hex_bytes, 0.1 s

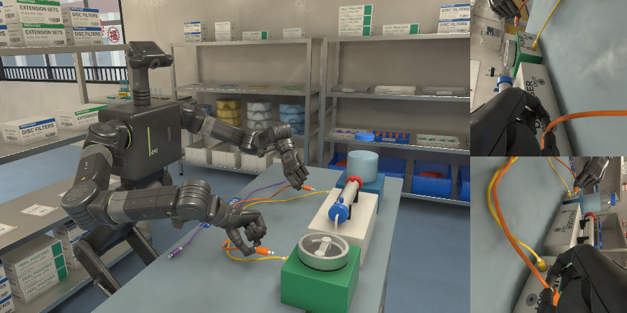R 40 491 761, 52 81 -28, 48 -1 88, 0, tips 19 37 107, 20 52 108, 7 45 63, -10 43 56, -22 42 51. L 221 495 1158, 54 83 -13, 25 -2 97, 0, tips 18 -37 107, 20 -53 108, 7 -45 63, -10 -43 56, -22 -41 51. Base. Camera 590, -1 31 95, 100 3 0

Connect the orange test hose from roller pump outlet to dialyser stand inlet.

800800800800800800FFF8008008008008008008008008008008008008008008007D278E80F8507FF86CFFF800800800800800800800800800800800800800800800800800800
